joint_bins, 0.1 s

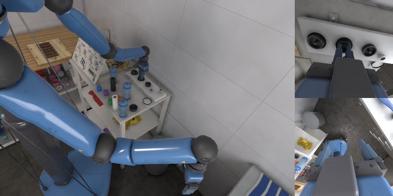R joints 9 30 85 0 -115 -9, 591 -300 270, 0 0 -100, 0 -100 0, 94. L joints 41 29 49 0 -79 -4, 456 545 59, -2 -2 -100, 60 -80 0, 14. Torso joints 845. Base. Camera 372 -525 931, 10 69 -72, 99 -4 11

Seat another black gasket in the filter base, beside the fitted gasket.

128 128 128 128 128 128 255 131 125 136 128 123 125 30 128 128 128 128
